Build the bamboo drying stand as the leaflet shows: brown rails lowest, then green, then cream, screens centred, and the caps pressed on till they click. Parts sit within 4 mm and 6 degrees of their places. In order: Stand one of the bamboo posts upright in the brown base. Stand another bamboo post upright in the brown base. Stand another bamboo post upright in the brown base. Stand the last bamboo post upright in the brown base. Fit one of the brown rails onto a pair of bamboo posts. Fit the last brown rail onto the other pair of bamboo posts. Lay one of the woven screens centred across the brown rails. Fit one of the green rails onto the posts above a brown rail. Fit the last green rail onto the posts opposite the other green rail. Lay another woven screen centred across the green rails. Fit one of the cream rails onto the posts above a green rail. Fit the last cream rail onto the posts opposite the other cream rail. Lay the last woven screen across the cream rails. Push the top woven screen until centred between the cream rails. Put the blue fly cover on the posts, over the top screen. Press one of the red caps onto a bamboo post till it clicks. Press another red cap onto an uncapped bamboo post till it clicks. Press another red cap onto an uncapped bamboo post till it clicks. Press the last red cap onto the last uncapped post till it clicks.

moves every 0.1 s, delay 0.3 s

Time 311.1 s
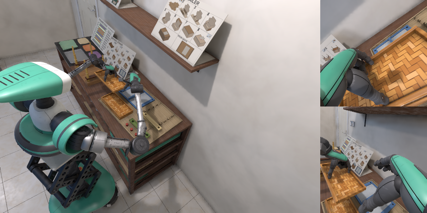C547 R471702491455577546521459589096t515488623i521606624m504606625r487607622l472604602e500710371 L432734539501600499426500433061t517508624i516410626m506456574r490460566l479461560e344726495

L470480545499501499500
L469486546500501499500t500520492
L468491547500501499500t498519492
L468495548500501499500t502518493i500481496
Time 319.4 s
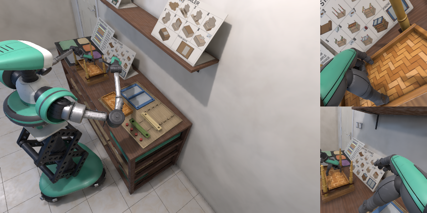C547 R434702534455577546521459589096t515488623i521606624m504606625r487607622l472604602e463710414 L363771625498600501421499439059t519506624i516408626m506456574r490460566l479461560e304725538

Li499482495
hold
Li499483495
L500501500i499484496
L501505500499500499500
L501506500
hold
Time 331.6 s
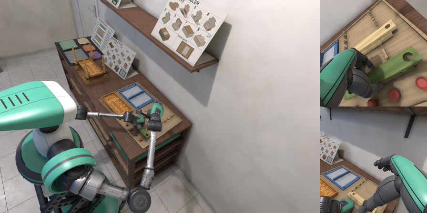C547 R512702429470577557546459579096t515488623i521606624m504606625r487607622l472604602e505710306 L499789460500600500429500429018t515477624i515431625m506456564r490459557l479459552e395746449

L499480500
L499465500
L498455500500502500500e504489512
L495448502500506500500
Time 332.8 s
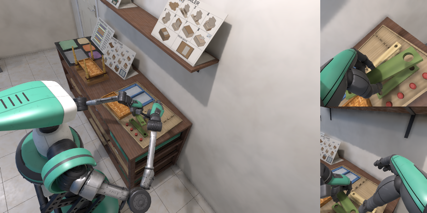C547 R512702429470577557546459579096t515488623i521606624m504606625r487607622l472604602e505710306 L492747462500600500414500448019t515477624i515431625m506455563r490458556l478459551e395737461

L483467506500519500500
L483476506499519500500
L482483506499519500500
L482490506499519500500
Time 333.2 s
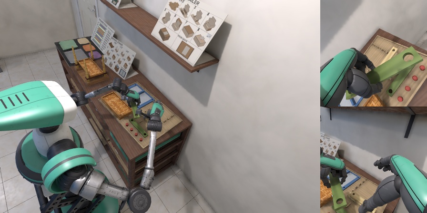C547 R512702429470577557546459579096t515488623i521606624m504606625r487607622l472604602e505710306 L487730463500600500405499468019t515477624i515431625m506455563r490458556l478459551e394730467

L483495505500519500500
L483499505500519500500
L483500505500519500500t502485496i501513497m500499499r500499500
L483500506499519500500
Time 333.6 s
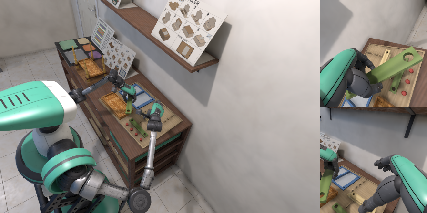C547 R512702429470577557546459579096t515488623i521606624m504606625r487607622l472604602e505710306 L478722466500600499400500498019t515477624i515431625m506455563r490458556l478459551e389727470

L484500506499518501500
L487500504499514501500
L491499503500510500500
hold
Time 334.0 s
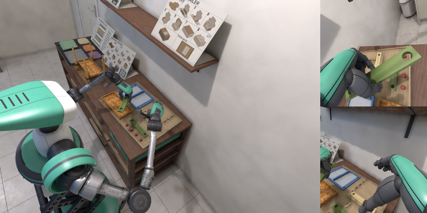C547 R512702429470577557546459579096t515488623i521606624m504606625r487607622l472604602e505710306 L472722468500600499403500525019t516476624i514431625m506455563r490458556l478459551e384727472

hold
hold
hold
B499502499
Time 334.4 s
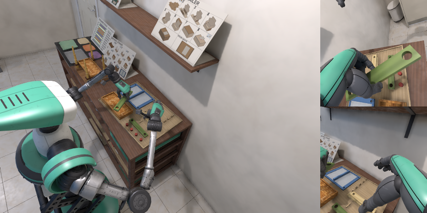C547 R512702429470577557546459579096t515488623i521606624m504606625r487607622l472604602e505710306 L468722469499600499407500537019t516476624i514430625m506454562r490458556l478459551e382726472

Lt500487497 B499505499
B498508498
L498499501 B497511497
B496514496
B496517496
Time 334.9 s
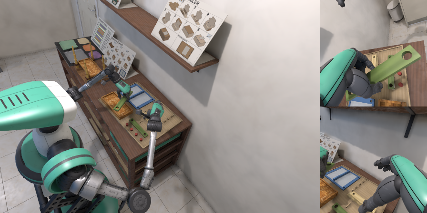C547 R512702429470577557546459579096t515488623i521606624m504606625r487607622l472604602e504710306 L468722469499600499407500537019t516476624i514430625m506454562r490458556l478459551e382726473

B495519495
B494522495
B494525494
B493528493
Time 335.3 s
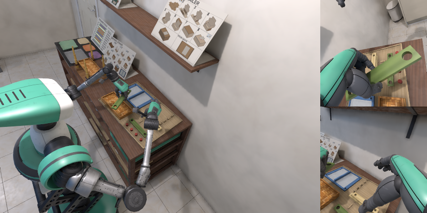C547 R508702432471577557547459578096t515488623i521606624m504606625r487607622l472604602e500710309 L465722472499600499407500538019t515476624i514431625m506454562r490458556l478459551e379726477

B493530492
B492532492
B491535491
B490537491
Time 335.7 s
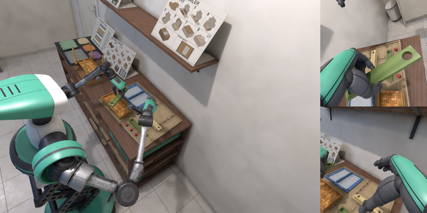C547 R502702436472577558548459578096t515488623i521606624m504606625r487607622l472604602e491710314 L460722476499600499408500539019t515476624i514431625m506454562r490458556l478459551e373726483

B490539490
B490541490
B489544489
B489546489
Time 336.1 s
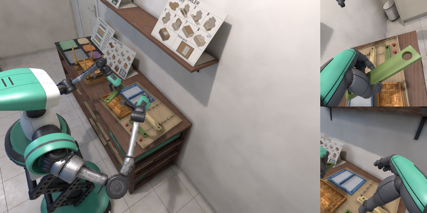C547 R493702442473577558550459576096t515488623i521606624m504606625r487607622l472604602e478710320 L452722484499600499409500541019t515476624i514431625m506454562r490458556l478459551e364726493

B488548488
B488549488
B487551487
B487553487
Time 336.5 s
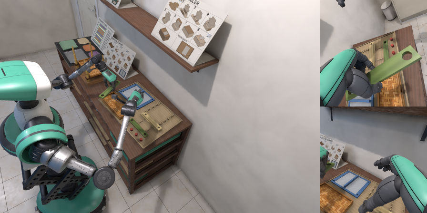C547 R482702451475577559552459575096t515488623i521606624m504606625r487607622l472604602e463710330 L441722494499600499410500544019t515476624i514431625m506454562r490458556l478459551e354726506

Lt499487497 B487554486
B487555486
B486557486
B486558486
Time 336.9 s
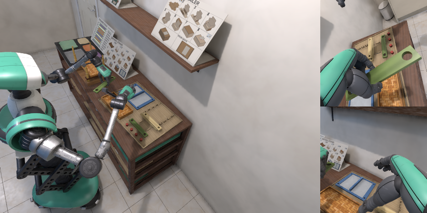C547 R467702463477577560555459573096t515488623i521606624m504606625r487607622l472604602e445710341 L428722507499600499412500548019t515476624i514431625m506454562r490458556l478459551e343726521

B486559485
B485559485
L500500500 B485560485
B485561485
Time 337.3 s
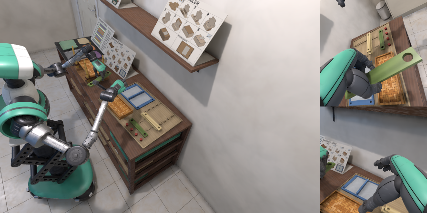C547 R455702474480577561558459571096t515488623i521606624m504606625r487607622l472604602e426710355 L417722519499600499414500551019t514476624i514431625m506454562r490458556l478459551e331726539

B485562485
B485561485
B485561484
B485562484
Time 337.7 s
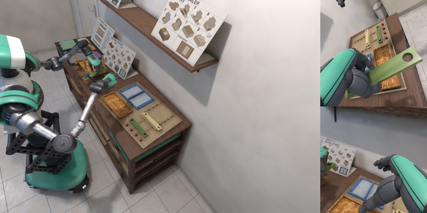C547 R440702487482577562561459568096t515488623i521606624m504606625r487607622l472604602e406710370 L405722535499600499416500554019t514476624i514431625m506454562r490458556l478459551e320726558

B485562485
B485561485
B485561485
B485561485
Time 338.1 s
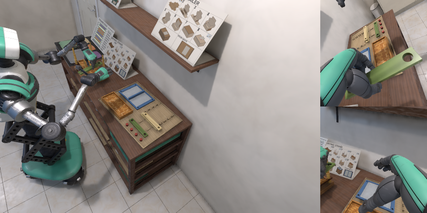C547 R426702502485577562564459565096t515488623i521606624m504606625r487607622l472604602e387710386 L392722551499600499419500558019t514476624i514431625m506454562r490458556l478459551e308726578

B486560485
B486559485
B486558485
Lt502486497 B486557486
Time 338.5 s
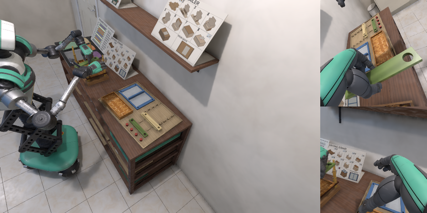C547 R410702520488577563567459562096t515488623i521606624m504606625r487607622l472604602e368710404 L379722570499600499422500562019t514476624i514431625m506454562r490458556l478459551e298726598

B486556486
B486554486
B487553487
B488552488
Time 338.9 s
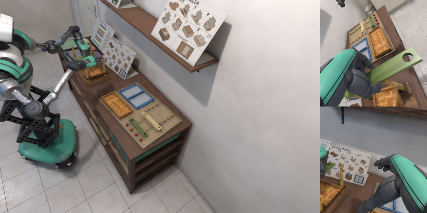C547 R398702535491577563569459559096t515488623i521606624m504606625r487607622l472604602e351710421 L369722587499600499424500565019t514476624i514430625m506454562r490458556l478459551e289726618

B488550487
B488548487
B488546488
B489545489
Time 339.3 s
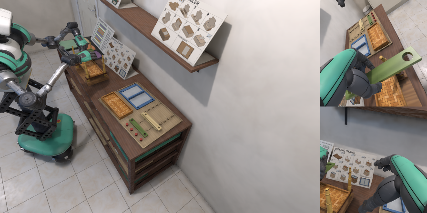C547 R387702550493577564572459557096t515488623i521606624m504606625r487607622l472604602e336710437 L361722602499600499427500568019t515476624i514431625m506454562r490458556l478459551e282726637

B489542490
B490540490
B490538491
B491536491
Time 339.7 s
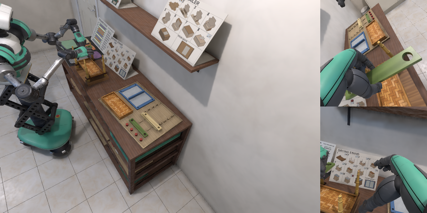C547 R378702563495577564573459554096t515488623i521606624m504606625r487607622l472604602e323710452 L353722616499600499429500571019t515476624i514431625m506454562r490458556l478459551e276726653

B492533492
B493531492
B493529493
B493526493
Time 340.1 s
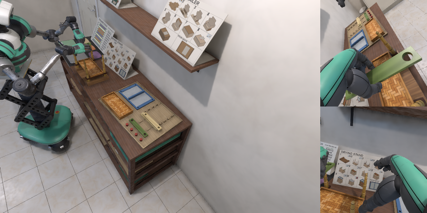C547 R371702574497577564575459552096t515488623i521606624m504606625r487607622l472604602e313710464 L348722628499600499431500572019t515476624i514431625m506454562r490458556l478459551e271726667

B494523494
B495520495
B496517496
B496514496
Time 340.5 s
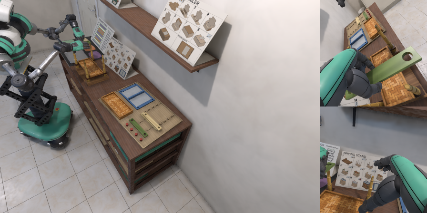C547 R366702582498577564576459551096t515488623i521606624m504606625r487607622l472604602e306710474 L344722637499600499433500574019t515476624i514431625m506454562r490458556l478459551e268726678

B497512497
B498509498
B498507499
hold
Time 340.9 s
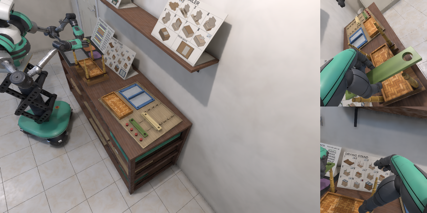C547 R363702587499577564577459550096t515488623i521606624m504606625r487607622l472604602e301710480 L342722642499600499434500575019t515476624i514431625m506454562r490458556l478459551e267726684

hold
hold
hold
hold
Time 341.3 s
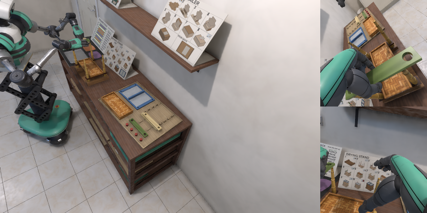C547 R362702590500577564577459549096t515488623i521606624m504606625r487607622l472604602e299710483 L341722645499600499434500575019t515476624i514431625m506454562r490458556l478459551e266726687

hold
L504504508500501500500
L509509515500502501500
L510516515
